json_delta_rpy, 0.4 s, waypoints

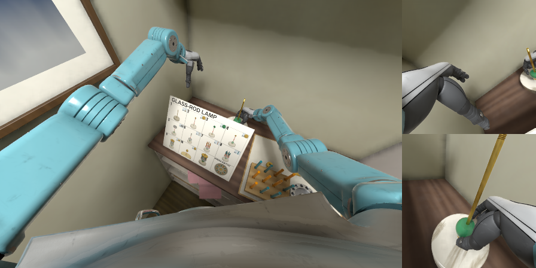R 600 -305 75, 6 44 -90, 99 -10 1, 30, tips 14 15 124, 15 76 126, 7 45 63. L 656 -57 355, 10 -11 -99, -80 58 -15, 96, tips 15 12 123, 21 -106 124, 4 -106 125. Base. Camera 99 -10 701, 57 -8 -82, -14 -99 0

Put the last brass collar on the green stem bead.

{"right": {"position": {"x": -0.2, "y": -0.9, "z": 0.9}, "grip": 0.39, "thumb": {"thumb_x": 1.0, "thumb_y": -4.0, "thumb_z": 0.0}, "index": {"index_x": 0.0, "index_y": 7.0, "index_z": 0.0}, "middle": {"middle_x": 0.0, "middle_y": -1.0, "middle_z": 8.4}}, "left": {"position": {"x": -0.2, "y": -0.2, "z": 0.1}}}
